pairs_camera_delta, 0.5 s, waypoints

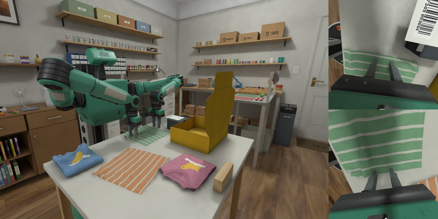R -184 153 912, 1 97 24, 79 14 -60, 34. L -54 113 1071, 0 97 26, 78 16 -60, 34. Base. Camera 401, 0 -97 -25

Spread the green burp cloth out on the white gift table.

R: position x=-2 y=+15 z=+5 rotation rx=+0.1 ry=+0.0 rz=+0.0 grip=-3 | L: position x=+0 y=+16 z=+4 | base forward=+0 left=+0 turn_left=+0.0
